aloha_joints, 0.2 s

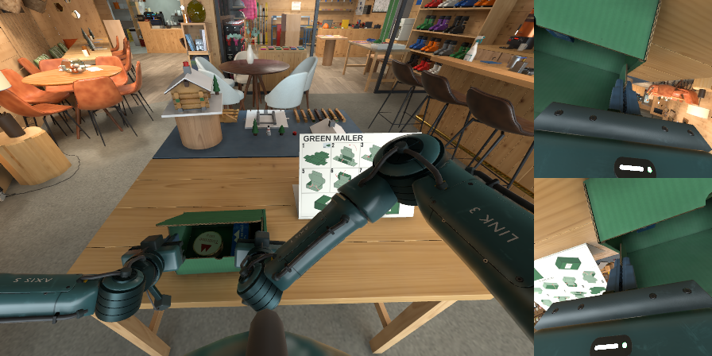R joints 89 0 -129 111 23 -90 137, 446 14 120, 85 2 -52, 2 100 7, 2. L joints 69 64 -114 132 -12 -72 111, 436 248 122, 85 5 -52, -9 99 -6, 3. Torso joints 449. Base. Head 0 39. Camera 115 0 588, 78 0 -63, 0 -100 0
[1.198, 1.114, -1.992, 2.304, -0.208, -1.251, 1.931, 0.03, 1.553, 0.001, -2.244, 1.934, 0.395, -1.571, 2.388, 0.02, 0.449, 0.000, 0.000, 0.000, -0.001, 0.680]

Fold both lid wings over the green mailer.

[1.201, 1.109, -1.991, 2.305, -0.201, -1.255, 1.921, 0.00, 1.548, 0.000, -2.237, 1.921, 0.415, -1.583, 2.388, 0.00, 0.449, 0.000, 0.000, 0.000, -0.002, 0.680]
